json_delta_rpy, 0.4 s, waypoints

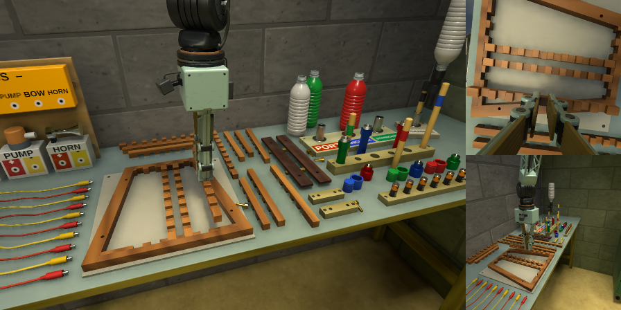R 690 -433 80, 0 4 -100, 100 -1 0, 14. Base. Camera 152 -356 429, 84 -23 -50, -27 -96 -2

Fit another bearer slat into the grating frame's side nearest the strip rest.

{"arm": {"position": {"x": 4.1, "y": 27.3, "z": -17.5}, "rotation": {"roll": 1.3, "pitch": 0.0, "yaw": 0.1}, "grip": 0.00}, "base": {"forward": 0.0, "left": -0.2, "turn_left": 0.0}}
